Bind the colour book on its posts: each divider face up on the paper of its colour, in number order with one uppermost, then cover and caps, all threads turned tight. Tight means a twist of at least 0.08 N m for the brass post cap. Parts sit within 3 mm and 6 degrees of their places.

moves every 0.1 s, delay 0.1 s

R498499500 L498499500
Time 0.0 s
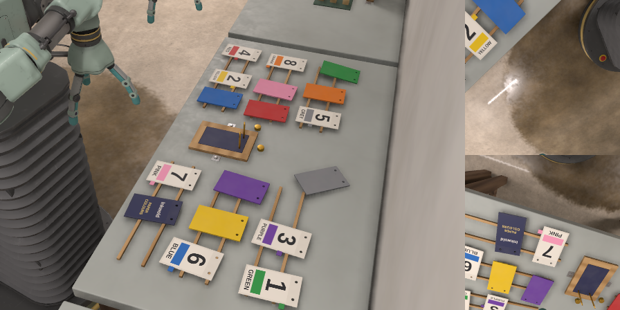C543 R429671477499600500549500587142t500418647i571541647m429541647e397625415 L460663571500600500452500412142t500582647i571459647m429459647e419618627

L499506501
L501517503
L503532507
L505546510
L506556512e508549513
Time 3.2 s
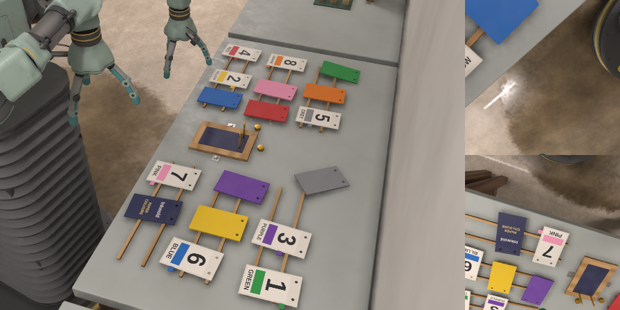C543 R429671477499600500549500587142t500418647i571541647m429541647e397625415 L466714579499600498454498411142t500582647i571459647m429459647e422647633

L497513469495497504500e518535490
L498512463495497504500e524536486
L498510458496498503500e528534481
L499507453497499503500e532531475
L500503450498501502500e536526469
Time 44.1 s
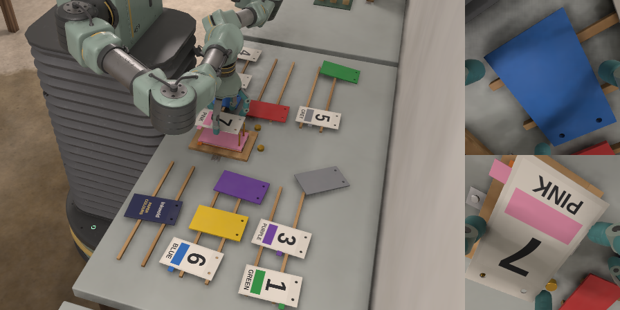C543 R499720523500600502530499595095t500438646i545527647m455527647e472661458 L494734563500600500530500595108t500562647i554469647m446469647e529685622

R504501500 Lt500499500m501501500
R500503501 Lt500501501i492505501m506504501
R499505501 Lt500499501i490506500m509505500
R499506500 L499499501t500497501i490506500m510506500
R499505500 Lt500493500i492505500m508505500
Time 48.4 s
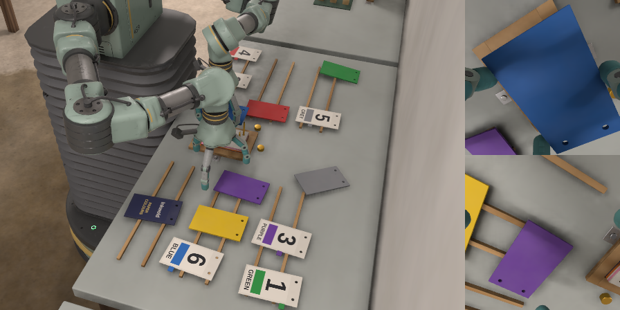C543 R494719472500600501532499595136t500424646i566538646m434538646e433655436 L496717519500600500529499596095t500562646i544473647m456473647e521669583

R488510427499502500500
R488509427
R488509426499502500500
R489510427e486499498
R489510431 Le498504499
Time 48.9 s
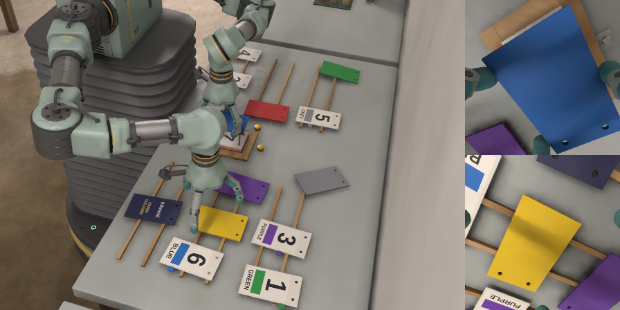C543 R489724443500600501534499594136t500424646i566538646m434538646e419656434 L497719514500600500530500595095t500562646i544473647m456473647e519670580

R491507443498501500500
R493504458
R496502476
hold
hold
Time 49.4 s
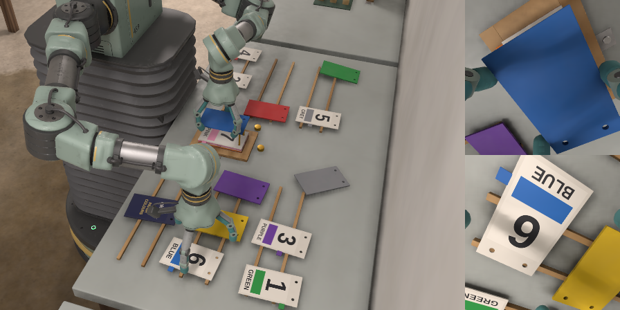C543 R485727422500600500535500594136t500424646i566538646m434538646e417656434 L497719514500600500530500596095t500562646i544473647m456473647e519671580

R499498501
hold
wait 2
R499508502500501499500t500505500i496498500m504498500 L499500502
R498517503t500513500i489494500m511494500 L499502502
R498524503i489494500 L499504502
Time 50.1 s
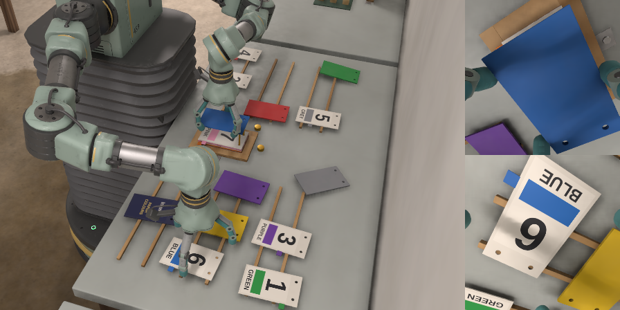C543 R485729421500600500536500593130t500427646i564536647m437537647e417656434 L497719514500600500530500596095t500562646i544473647m456473647e519671580

R499522502t500508500i490494500m510494500 L500506501
R499516501t500505500i495497500m504497500 L500508501
R499509501t500504500i495497500m505497500 L500509501
R499503501500500500500t500505500
Rt500497500i494497500m506497500
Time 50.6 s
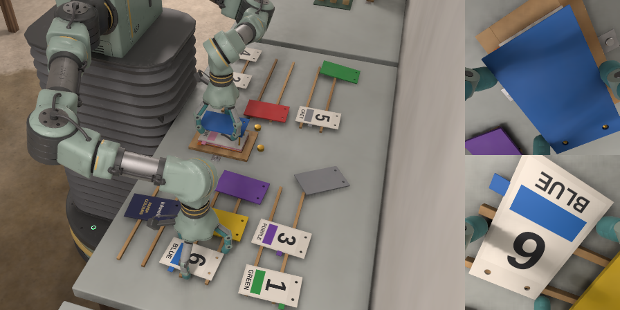C543 R485736421501600500536500593104t500439646i551530646m448530646e417659434 L497723515500600500530500595095t500562646i544473647m456473647e519673581

Rt500500501i492495500m509495500 L499500501
Rm508495500
R499499501t500507500i491495500m511494500
Ri495497500m510494500
Rt500505500i498498500m508495500
